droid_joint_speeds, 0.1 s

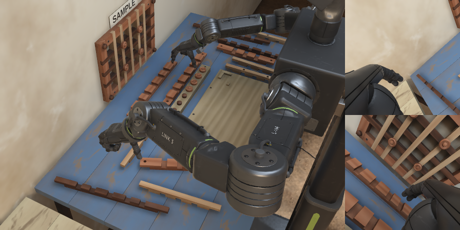R joints 34 54 -50 103 34 -60 46, 540 -270 126, 0 0 -100, 100 0 0, 81, tips 13 -10 103, 20 89 104, 5 90 105, -8 34 56, -18 32 50. L joints 20 109 -26 128 76 -44 43, 424 378 326, 0 0 -100, -100 0 0, 81, tips 13 11 103, 20 -89 104, 5 -89 105, -8 -34 56, -18 -33 50. Torso joints 841. Base. Camera 31 908 1102, 30 -64 -71, -90 -44 1

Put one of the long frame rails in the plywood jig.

[-0.03, 0.03, 0.00, -0.11, 0.04, 0.13, -0.07, 0.20, 0.000, 0.035, 0.002, 0.000, -0.040, 0.003, 0.000, -0.036, 0.000, 0.000, 0.000, 0.000, 0.000, 0.000, 0.000, 0.00, 0.00, 0.01, 0.01, -0.01, -0.01, 0.01, 0.00, 0.000, 0.000, 0.000, 0.000, 0.000, 0.000, 0.000, 0.000, 0.000, 0.000, 0.000, 0.000, 0.000, 0.000, 0.000, 0.000, 0.000, 0.000, 0.00]
